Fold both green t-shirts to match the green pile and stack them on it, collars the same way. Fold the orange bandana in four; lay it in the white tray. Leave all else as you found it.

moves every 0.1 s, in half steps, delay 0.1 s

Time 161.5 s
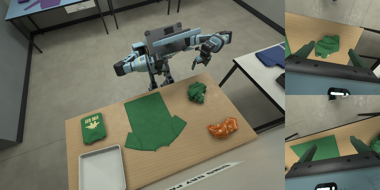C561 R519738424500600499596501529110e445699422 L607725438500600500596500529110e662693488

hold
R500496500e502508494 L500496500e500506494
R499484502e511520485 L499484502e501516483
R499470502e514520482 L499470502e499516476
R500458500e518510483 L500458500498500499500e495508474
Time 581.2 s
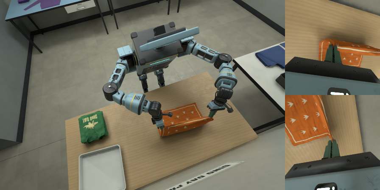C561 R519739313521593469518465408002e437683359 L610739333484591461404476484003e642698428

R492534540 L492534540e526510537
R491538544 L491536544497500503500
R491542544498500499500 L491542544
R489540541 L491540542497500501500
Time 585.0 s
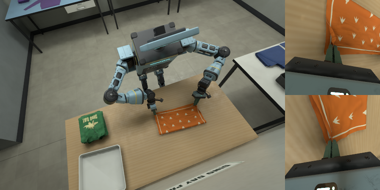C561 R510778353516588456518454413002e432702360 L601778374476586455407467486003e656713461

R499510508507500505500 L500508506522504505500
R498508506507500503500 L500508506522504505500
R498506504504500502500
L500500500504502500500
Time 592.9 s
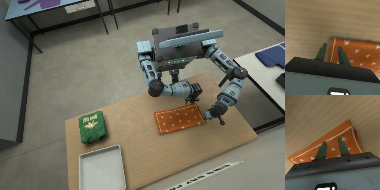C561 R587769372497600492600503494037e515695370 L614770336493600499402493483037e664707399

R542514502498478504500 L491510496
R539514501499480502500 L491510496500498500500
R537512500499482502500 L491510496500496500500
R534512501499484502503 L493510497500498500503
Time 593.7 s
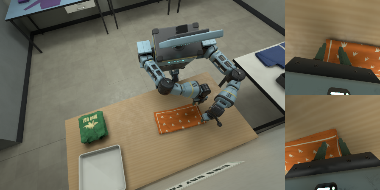C561 R602774373495599491598507519040e531700376 L611774335493600499402493480040e661709398

hold
L500500500
hold
hold
R502504501 L502504505
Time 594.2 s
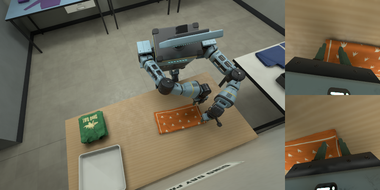C561 R602774373495599490598507520040e531700376 L611774335493600499402493480040e661709398

R502510501502500501500 L504510510
R503518503504500500500 L505518513
R502524505506500500500 L504524512
R503528503 L501528509
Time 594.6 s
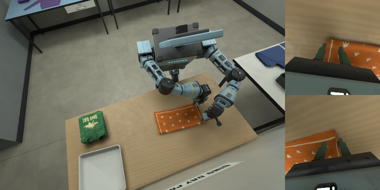C561 R603777373494600493598507520040e531702377 L612777338493600499402493480040e663711399

R502528501 L501528503
R500522500 L500524500
R500518500 L500516500
L500508500
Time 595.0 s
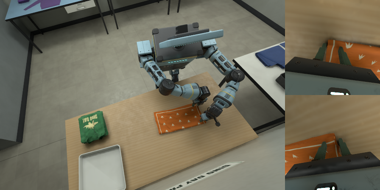C561 R603782373494600494598507520040e532706378 L612782338493600499402493480040e662713399

hold
hold
R496502498500500500493 L498504499500500500490
R494504498500500500486 L494504500500500500490
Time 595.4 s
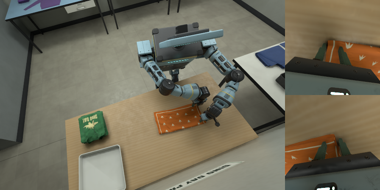C561 R602783373494600494598507520040e532706378 L612782338494600499402494480032e662713399

R493504497 L490504498499500502491
R491504496500500500479 L488504497499500502490
R489504495 L492504499500500500494
R491504496499500502490 L492504499500500500490
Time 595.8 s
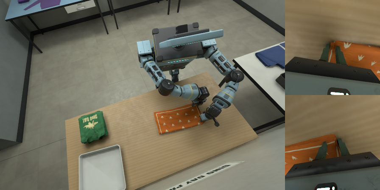C561 R601783373495600494598507520022e530706377 L611782337493600498402493480018e661713399

R494504500499500502490 L494504500
R492504499500500500490 L494506500502500501494
R490504498500500500491 L490506498502500501494
R488506497500500500495 L488506497
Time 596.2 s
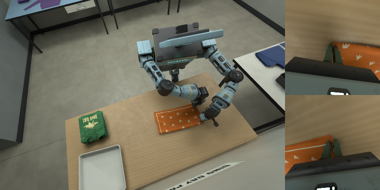C561 R600783373494600493598507520009e529705376 L609782337493600499402493480005e660714398

R491506496500500500495 L492506499
hold
hold
hold
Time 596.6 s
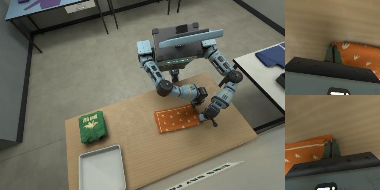C561 R599783373494600493598507520005e528705376 L608782337493600499402493480004e659714397

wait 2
R496496498e494490498 L498500499
R493486497e493482495 L494490500501500498500
R488474497501500498500 L486478496e491480490
R482464497502500496500 L483466495500500496500
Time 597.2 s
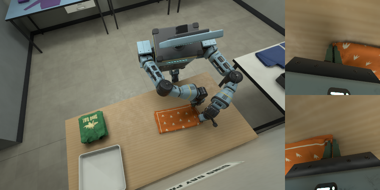C561 R597781372495600493598507520005e526702375 L607781337494600499402494480004e658712396

R474456494 L474458494
R468454493501500498500 L468456493
R466460493501500498500 L466460493501500498500
R468468493 L466466493
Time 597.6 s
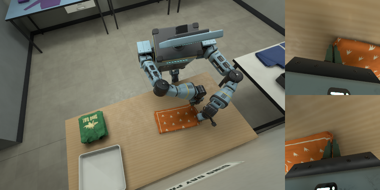C561 R592771371497600494598504520005e518696371 L601772335496600499402495480004e654707393

R472478495 L473476493
R480486496 L482484497
R490492498 L492492499
hold
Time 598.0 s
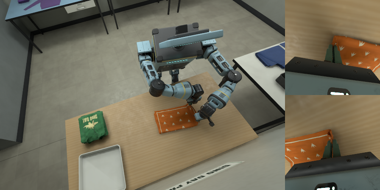C561 R586767370497600494598504520005e513694370 L596767334496600499402496480004e651705392

hold
L500502500
hold
R502502501501500498500
R497498501 L496498500
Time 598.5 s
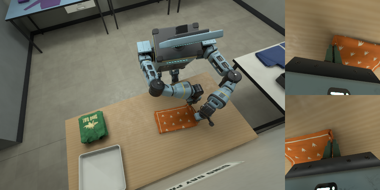C561 R586767370497600494598504520005e513694370 L596767334496600499402496480004e651705391

R492490499 L490492498501500498500
R486484496 L484482496
R480480496501502498500 L480478496
R474474496 L474474496501500498500
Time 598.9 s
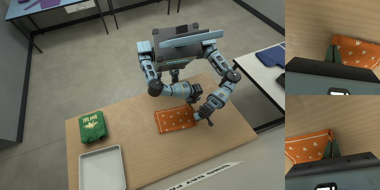C561 R584764369498600494598503520005e510692369 L593764334497600500402497480004e648704390

R467468495501500498500 L468468493500500496500
R462462493 L461460490
R456458491502500496500 L456456491501500498500
R453456489502500494500 L452456491502500494500
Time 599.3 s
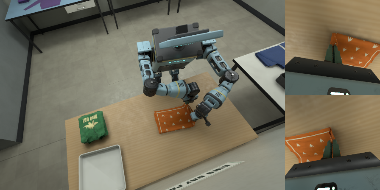C561 R575756368500600495598501520005e500687368 L584755332499600500402499480004e640699387

R453454489501500492500 L452456491501500492500
R456458492501500492500 L454458490502500490500
R457462493501500492500e441480506 L458462491502500490500
R464468492501500492500 L464468494501500492500
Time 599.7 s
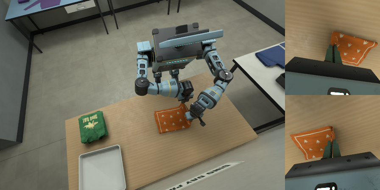C561 R565746366507600496598494520005e486683368 L574746330506600501402506480004e626694384

R471476492502500494500 L470474494500500494500
R476480495502500494500 L476480495500500496500
R482484497 L483486495500500496500
R488490497501500498500 L490490498
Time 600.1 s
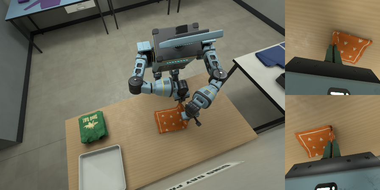C561 R560741365511599497597490520005e478682370 L569742329510599502403510480004e617691384

hold
R500500500
L500500500
L498500499
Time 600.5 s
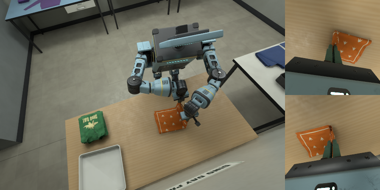C561 R559741364511599497598490520005e477682370 L568741329510599502403510480004e616691384

hold
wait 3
R502500501 L502500501 B500499500
R504500502 L504500502 B500498500
R506500502 L506500500 B501497500
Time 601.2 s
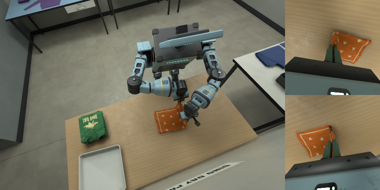C561 R559741365511599497598490520005e477682370 L568741329510599502403510480004e616691384

R507500503 L508500501 B501496500
R510500502 L512500503 B501495500
R512500503 L513500505 B501494500
R515500506 L513500505 B501493500
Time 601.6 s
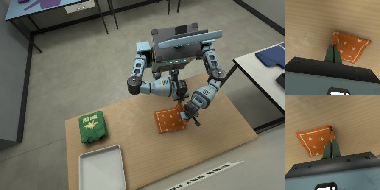C561 R560741364511599497598490520005e477682369 L568741329510599502403510480004e617691383

R517500507 L516500504 B501491500
R519500506 L519500506 B502490500
R519500506 L520500508 B502490500
R521500507 L523500507 B502489500
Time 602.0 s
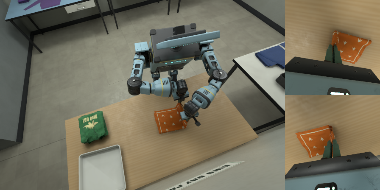C561 R560741365511599497597490520005e477682367 L568741329510599502403510480004e618691383

R525498508 L525500508 B502488500
R527498509 L525500508 B503487500
R527500509 L525500508 B503486500
R527502509 L527500507 B502486500
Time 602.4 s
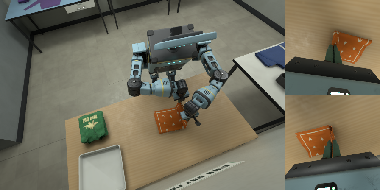C561 R560741365511599497598490520005e477681364 L569741329510599501403510480004e619691381

R528500510e528492501 L531500509 B502485500
R530498510 L531500513 B503485500
R530498510 L530500510 B503484500
R530502510 L531502509 B503484500
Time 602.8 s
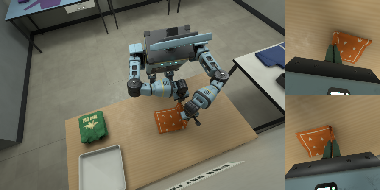C561 R560741365511599497598490520005e477680363 L569741329510599501403510480004e620690381

R532500511 L533500509 B503484500
R534500512 L532498511 B503484500
R535500510 L532500511 B503483500
R533500509 L532500511 B503483500
